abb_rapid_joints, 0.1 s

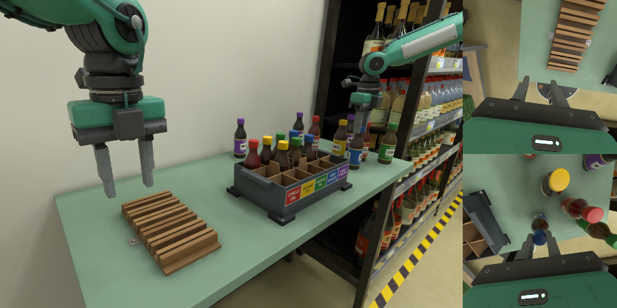R joints 49 71 -83 107 67 -64 40, 448 -425 144, 0 0 -100, 0 -100 0, 26. L joints 72 72 -113 127 -120 63 -112, 367 340 182, 0 0 -100, 8 -100 0, 44. Torso joints 858. Base. Camera 7 407 353, 77 -53 -35, -56 -83 2
T_ROB_R: MoveAbsJ [49.2,71.4,-83.3,107.0,66.7,-63.6,40.1], vmax, fine, tool0;
T_ROB_R: g_MoveTo 26.0;
T_ROB_L: MoveAbsJ [72.3,71.7,-112.6,126.6,-120.4,63.1,-112.2], vmax, fine, tool0;
T_ROB_L: g_MoveTo 43.9;
Set_torso [858.0];
Set_base [0.0,0.0,0.0];

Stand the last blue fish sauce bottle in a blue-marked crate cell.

T_ROB_R: MoveAbsJ [49.9,71.8,-82.7,109.0,66.7,-65.1,41.3], vmax, fine, tool0;
T_ROB_R: g_MoveTo 17.0;
